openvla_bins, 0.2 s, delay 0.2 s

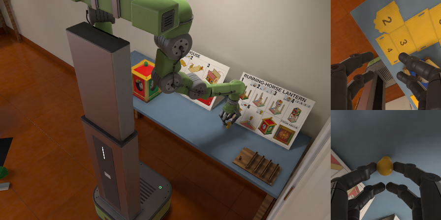R 367 66 1580, -3 73 68, -94 21 -27, 22, tips 19 -20 146, 18 18 146, -18 7 143, -18 -9 143. L -380 -416 1727, -4 74 67, 95 -19 26, 39, tips 18 28 146, 18 -27 147, -18 -27 147, -18 27 147. Base. Camera 1160, 4 -74 -68

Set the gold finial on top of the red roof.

129 123 124 128 128 128 18 128 126 128 128 130 128 128 130 128 128 126 128 128 128 128 128 128 128 79 128 128 128 128 128 128 128 128 128 128 128 128 128 128 128
